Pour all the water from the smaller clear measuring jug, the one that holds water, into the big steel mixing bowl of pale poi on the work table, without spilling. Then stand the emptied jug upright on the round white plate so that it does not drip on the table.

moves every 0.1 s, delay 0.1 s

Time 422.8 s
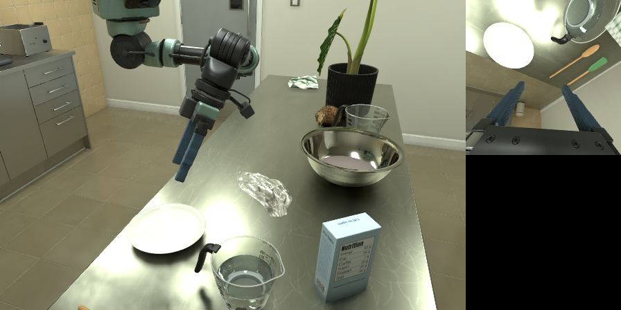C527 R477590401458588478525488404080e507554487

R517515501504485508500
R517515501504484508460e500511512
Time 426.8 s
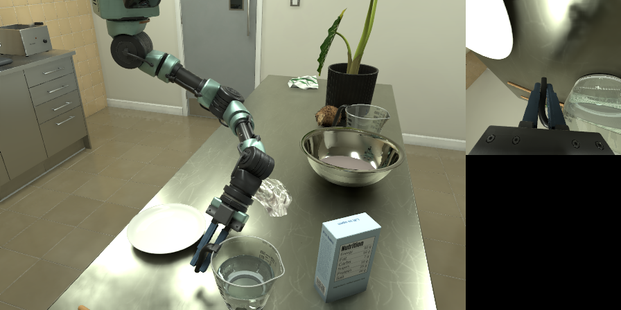C527 R484640387451573453585529456013e498585490

hold
hold
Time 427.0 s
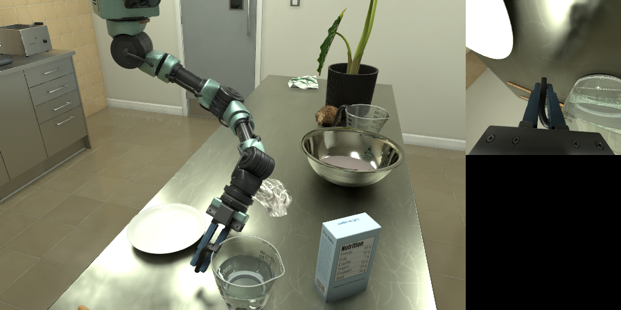C527 R484640387451573453585529456012e498585490

R501498500
R501495500
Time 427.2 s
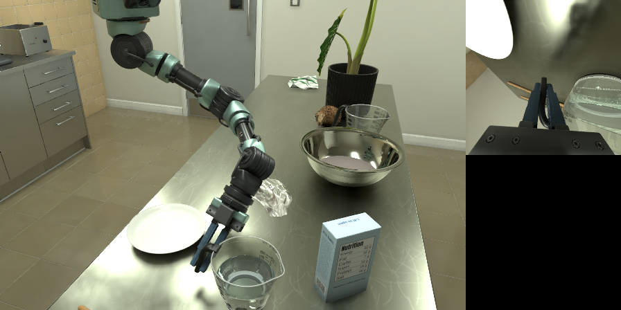C527 R484640387451573453585529456012e498585490

R501485500
R503474501499499499500
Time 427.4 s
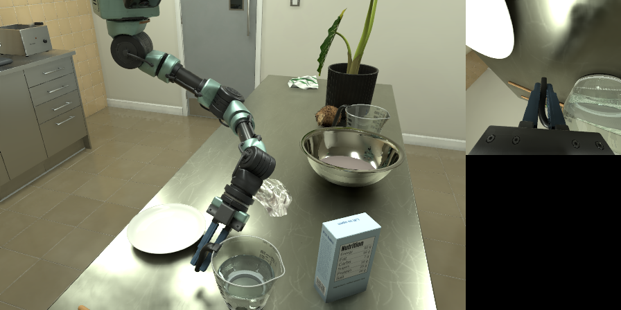C527 R484639387450573454585530456013e498585490

R508465505499496498500e510484513
R514458509499494498500e512480519
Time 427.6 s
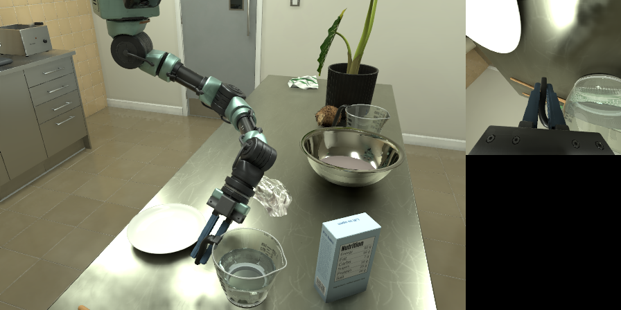C527 R485633388451573453585530458013e499583490

R518455513498492499500e511481523
R521454515498490499500
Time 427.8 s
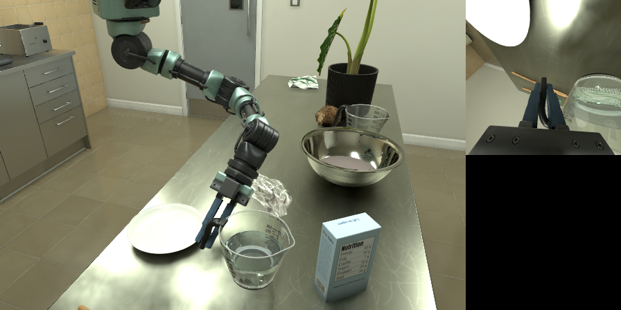C527 R489623390454574451588530462013e502579494

R523455516499489499500
R525458517500488498500
